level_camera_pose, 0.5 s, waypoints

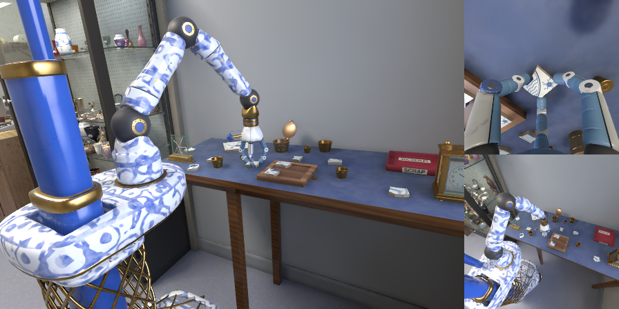R 55 382 1062, 0 100 0, 19 0 98, 45, tips 0 -30 146, 26 15 146, -27 15 146. Base. Camera 399, -2 31 95, 100 8 0
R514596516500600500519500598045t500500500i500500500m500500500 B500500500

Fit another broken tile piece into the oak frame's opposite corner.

R516590513500600500539500592030t500503499i497498499m503498499
